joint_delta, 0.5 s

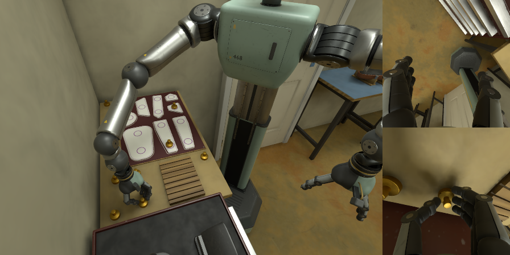R joints 64 28 -84 51 -68 -1 -60, 600 -220 889, -5 22 -98, -98 19 9, 22, tips 0 -20 145, 23 19 146, 0 19 146, -23 19 147. L joints 128 75 -135 128 -78 2 -131, 380 382 1115, -1 0 -100, 0 -100 0, 126, tips 0 76 145, 23 -74 147, 0 -74 147, -23 -74 147. Torso joints 920. Base. Camera 866 166 1676, -64 -37 -67, -51 86 2

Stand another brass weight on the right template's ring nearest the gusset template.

R498498499495503501497484t500509500i500493500m500493500r500491500 B500500500
